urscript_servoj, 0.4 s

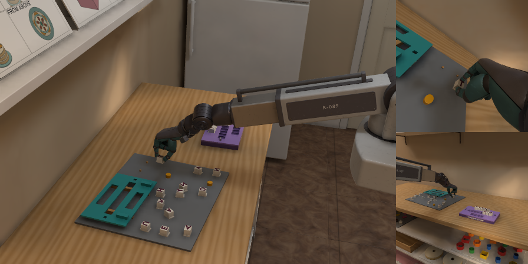R joints -11 74 122 -21 -33 30, 754 112 849, 13 -1 -99, 99 -9 13, 0, tips 16 41 122, 16 74 123, 7 35 82, -8 29 70, -16 30 61. Torso joints 699. Base. Camera 109 1528 1753, 31 -83 -46, -93 -37 5
servoj([-0.1898, 1.2928, 0.122, -0.3719, -0.5734, 0.5231])
rq_move(255)
set_thumb([0.016, 0.041, 0.122])
set_index([0.016, 0.074, 0.123])
set_middle([0.007, 0.035, 0.082])
set_ring([-0.008, 0.029, 0.070])
set_little([-0.016, 0.030, 0.061])
set_torso([0.699])
set_base([0.000, 0.000, 0.0000])

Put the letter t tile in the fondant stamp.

servoj([-0.0759, 1.3345, 0.087, -0.1623, -0.5709, 0.2234])
set_thumb([0.016, 0.049, 0.119])
set_index([0.016, 0.067, 0.122])
set_middle([0.007, 0.033, 0.077])
set_ring([-0.008, 0.028, 0.066])
set_little([-0.016, 0.030, 0.059])
